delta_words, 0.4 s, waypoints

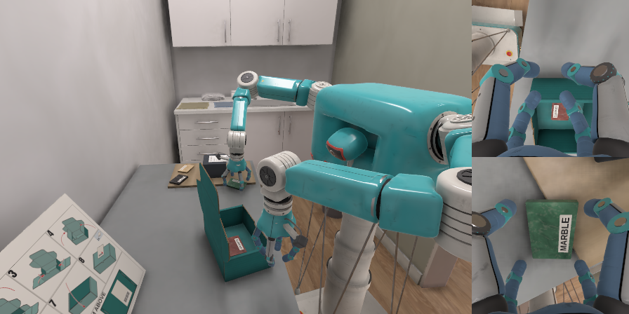R -5 539 981, -2 98 19, 94 -5 35, 92, tips 0 -53 123, 53 0 123, 0 53 124, -52 0 123. L 83 437 444, 0 100 -1, -40 0 -92, 36, tips 0 25 123, 24 0 123, 0 -25 123, -25 0 123. Base. Camera 1374, -1 40 92, 100 1 0

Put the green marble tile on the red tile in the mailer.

R down 14 away 3 tipaway 0 close 3t500505500i496500500m500497500r504500500 L right 0 open 1t500500500i500500500m500500500r500500500 B500500500
